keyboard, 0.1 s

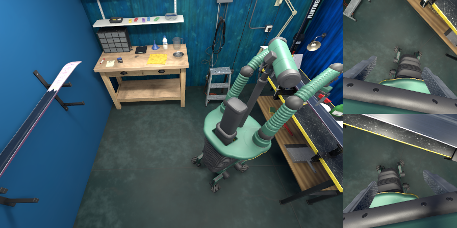R 978 868 823, 0 100 0, 50 0 -86, 110. L 792 859 1158, 0 100 0, 50 0 -86, 110. Base. Camera 1176, -4 77 64, 100 5 0

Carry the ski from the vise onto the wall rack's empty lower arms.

L> w1 B 1 15 -1.2
